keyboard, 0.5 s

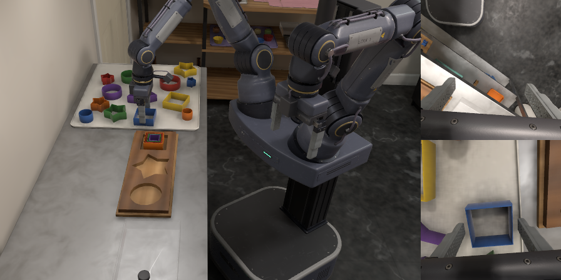R -192 795 1218, 0 100 0, -5 0 -100, 83. L 208 542 747, 0 100 0, 54 0 -84, 110. Base. Camera 833, 3 60 80, 100 -4 0

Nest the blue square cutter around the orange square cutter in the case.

R> a1 f5 i1 x20
